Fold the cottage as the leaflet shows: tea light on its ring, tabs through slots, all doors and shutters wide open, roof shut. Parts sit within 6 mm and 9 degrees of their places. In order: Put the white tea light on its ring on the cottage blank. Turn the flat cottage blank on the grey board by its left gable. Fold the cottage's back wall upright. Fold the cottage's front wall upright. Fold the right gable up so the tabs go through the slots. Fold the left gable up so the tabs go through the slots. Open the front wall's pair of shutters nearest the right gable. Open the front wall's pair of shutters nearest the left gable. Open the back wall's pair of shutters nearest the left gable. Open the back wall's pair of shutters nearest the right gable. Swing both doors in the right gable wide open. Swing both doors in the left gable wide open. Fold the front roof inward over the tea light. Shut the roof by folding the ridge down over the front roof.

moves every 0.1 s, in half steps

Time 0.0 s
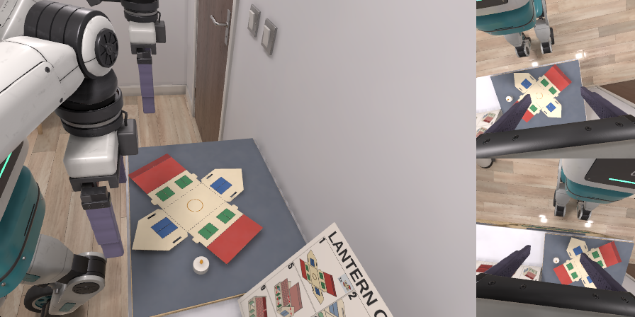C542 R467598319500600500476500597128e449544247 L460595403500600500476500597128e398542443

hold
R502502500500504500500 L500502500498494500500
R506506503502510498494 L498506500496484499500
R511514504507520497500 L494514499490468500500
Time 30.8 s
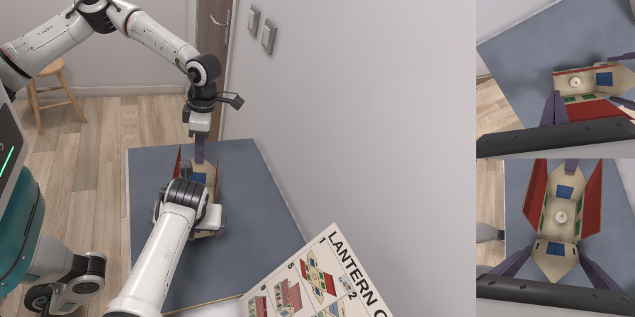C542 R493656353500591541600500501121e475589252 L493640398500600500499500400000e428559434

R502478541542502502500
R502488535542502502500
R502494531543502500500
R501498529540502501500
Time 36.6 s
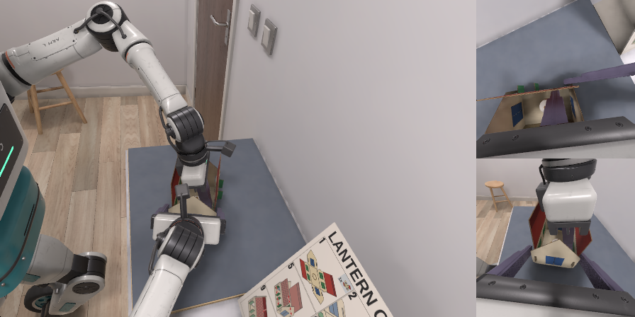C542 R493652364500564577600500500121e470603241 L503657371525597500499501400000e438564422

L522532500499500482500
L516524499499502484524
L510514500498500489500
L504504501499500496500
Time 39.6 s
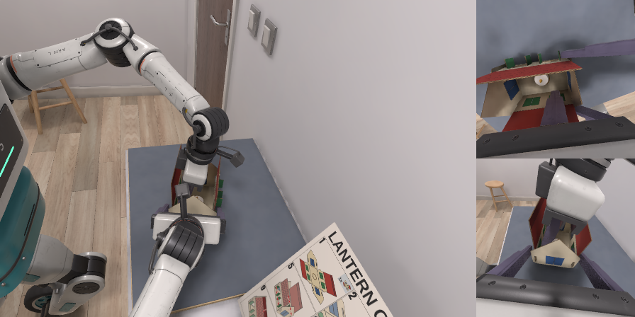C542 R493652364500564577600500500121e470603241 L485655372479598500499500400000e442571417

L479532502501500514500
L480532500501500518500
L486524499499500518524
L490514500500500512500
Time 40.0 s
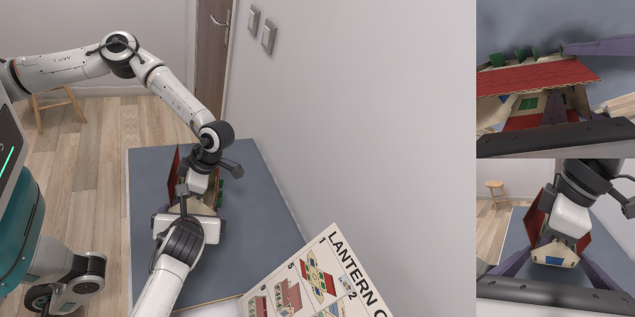C542 R493652364500564577600500500121e470603241 L481660372468595500499500400000e445577415

L496506499
hold
hold
hold
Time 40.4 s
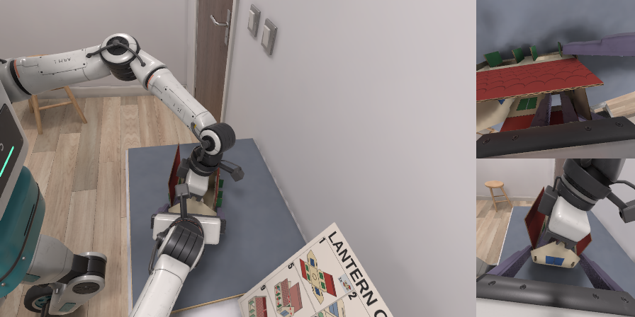C542 R493652364500564577600500500121e470603241 L480661372465594501499500400022e445578414

L502500502500500500491
hold
hold
L502500500500500498503
L502498498500500498487
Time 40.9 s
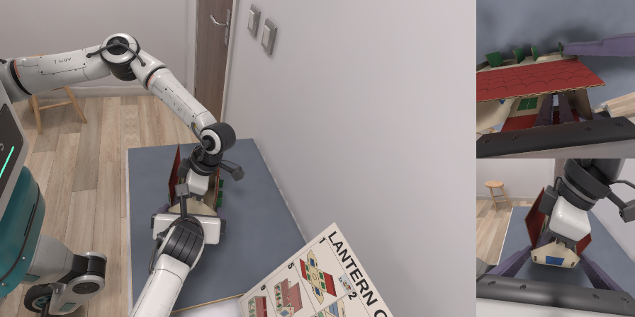C542 R493652364500564577600500500121e470603241 L481661372466594501499500400013e445578415

L508488500500500492500
L516478499499500484500
L520470500499500482500
L520470504499500484500
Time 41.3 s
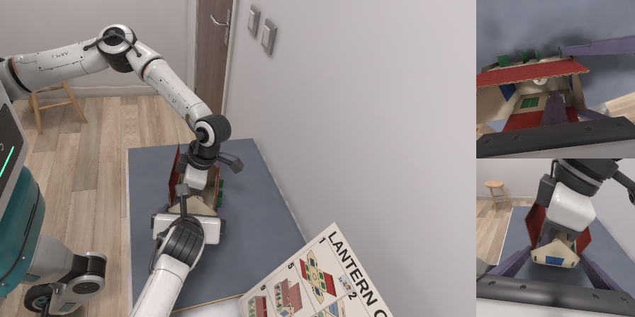C542 R493652364500564577600500500121e470603241 L484657372475597501499500400000e443573417

L514478533
L508488565e481486537
L503500582500500500500
L496508575
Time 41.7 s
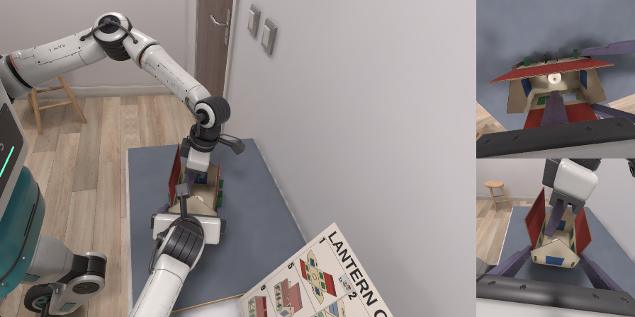C542 R493652364500564577600500500121e470603241 L486654383479598500499500400000e439570425

L487522546500500508500
L481532517501500516500
L479532502503500519500
L484524499501500516524
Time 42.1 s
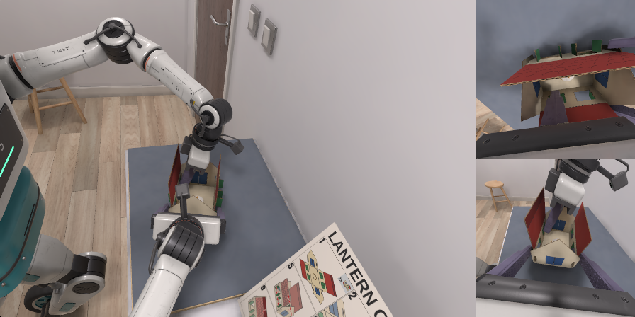C542 R493652364500564577600500500121e470603241 L482659390471596500499500400000e440575427

L490514498500500510500
hold
L500502500
L502500500500500500500
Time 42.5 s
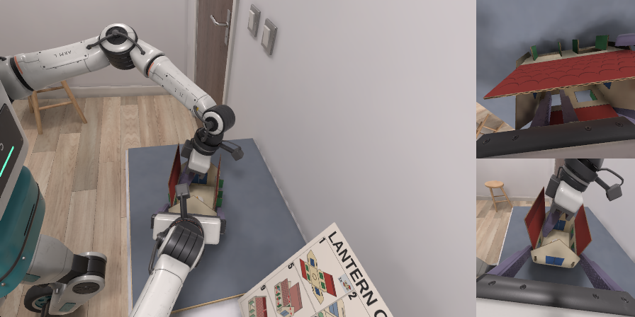C542 R493652364500564577600500500121e470603241 L481661389466594500499500400022e441577425

hold
hold
L502500502500500500491
hold
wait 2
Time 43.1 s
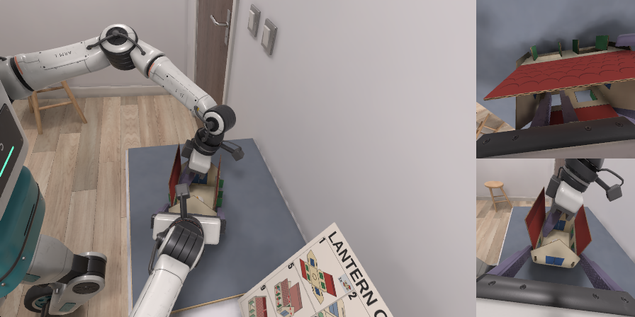C542 R493652364500563577600500500121e470603241 L481661389466594500499500400022e441577425

hold
L500500498500500500503
L500500498500500498487
L508490500500500492500
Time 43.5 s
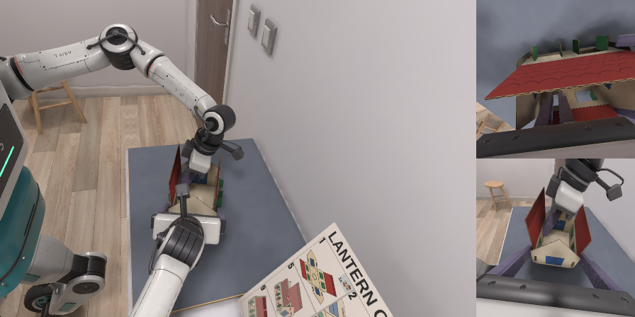C542 R493652364500563577600500500121e470603241 L481661389466594501499500400013e441577425

L516478501499500484500
L520470500499500482500
L521466498501500484493
L520458500505500485500
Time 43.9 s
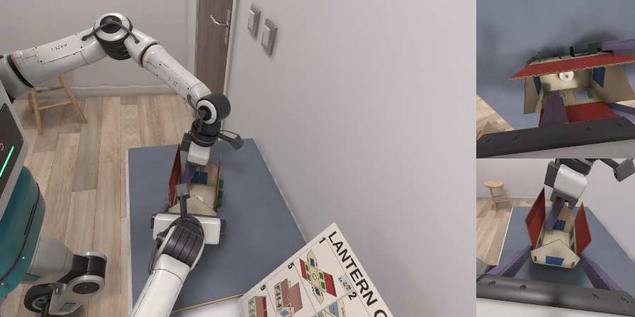C542 R493652364500563577600500500121e470603241 L485655389478598501499500400000e438571428

L518450501509500485509
L516446501511502486500
L516442501513502486516
L521430510519502483500
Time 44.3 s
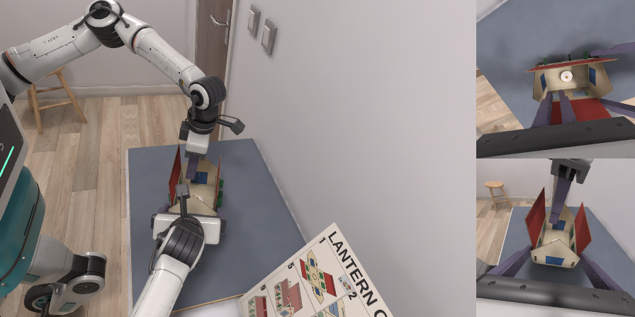C542 R493652364500563577600500500121e470603241 L488643390489599509498508400024e435563426

L527422521526502480509e482444468
L524438537531502486500
L517470550534502492500
L508516542532502504500
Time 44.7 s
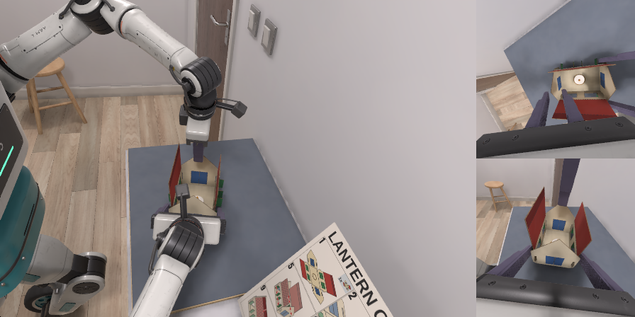C542 R493652364500563577600500500121e470603241 L493631397500595530499530405033e433554419

L503546525526500511500
L502538511517500509500
hold
L500500502
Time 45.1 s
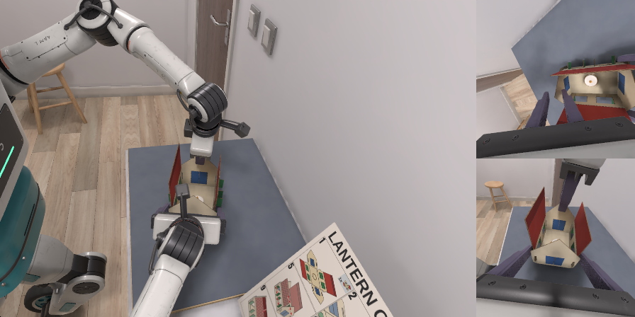C542 R493652364500563577600500500121e470603241 L494637400495590543496542409033e437558414

hold
L500508500
L501546504
L500584510
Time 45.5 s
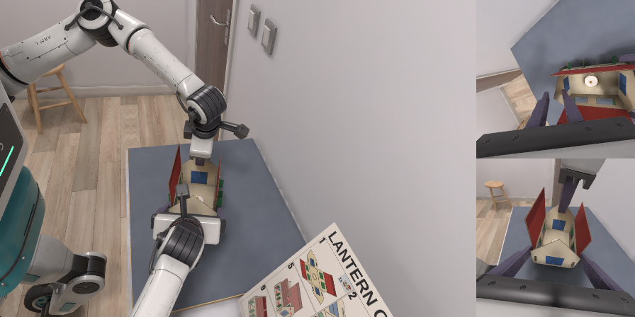C542 R493652364500563577600500500121e470603241 L494641401495590542496542409033e438560414

L501586518e516546521
L502564523e511542527
L504552523
L506550523500502498500
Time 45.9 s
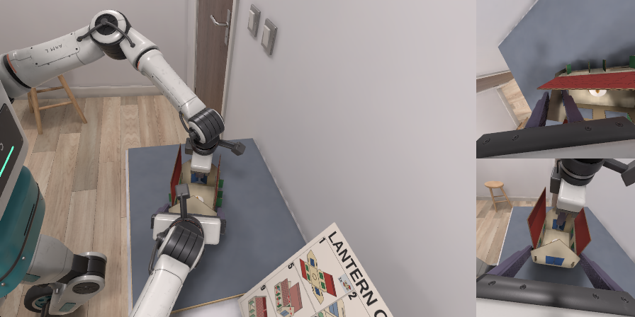C542 R493652364500563577600500500121e470603241 L494656405495591542497542409034e441568419

L515534517500508490500
L523514506499514482500e491500525
L520500500501510486500e492502521
Le500510510
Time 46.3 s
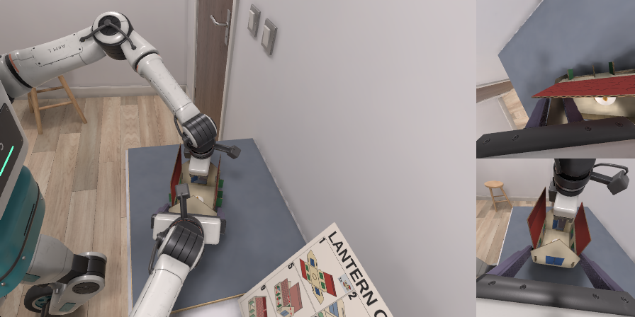C542 R493652364500564577600500499121e470603241 L497660407506591542494542410033e440570423

L490500500500492508500
L471500501501486518500
L461500501501486514500
L464500499501488506500
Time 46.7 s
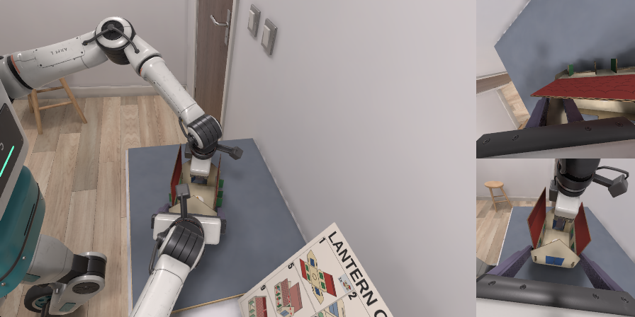C542 R493652364500563577600500500121e470603241 L493660407495590542497542409033e441572422

L475500501500492502500
L492498500
L511490496500504500500
L523478488500508500500
